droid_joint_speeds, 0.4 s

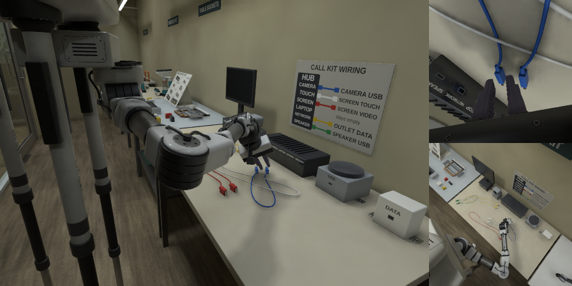R joints 73 81 -99 129 55 -60 -12, 722 8 38, 54 24 -81, -83 31 -46, 18. Torso joints 615. Base. Camera 331 -759 425, 23 91 -34, 97 -24 2

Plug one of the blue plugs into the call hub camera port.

[-0.03, 0.03, -0.08, -0.07, 0.06, 0.18, -0.21, 0.84, -0.008, 0.000, 0.000, 0.000]
